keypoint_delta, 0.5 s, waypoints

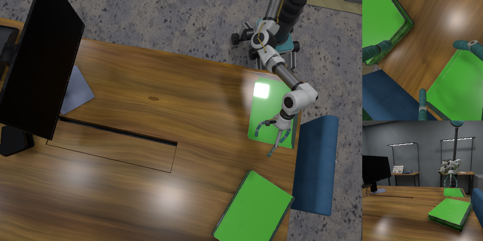R 434 1284 214, -11 88 -46, 22 47 86, 126, tips 0 -69 200, 60 35 200, -60 35 200. Base. Camera 1418, 1 97 25, 100 -1 0

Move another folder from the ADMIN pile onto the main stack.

R499501499500498496502502504t500500500i500500500m500500500 B458509534
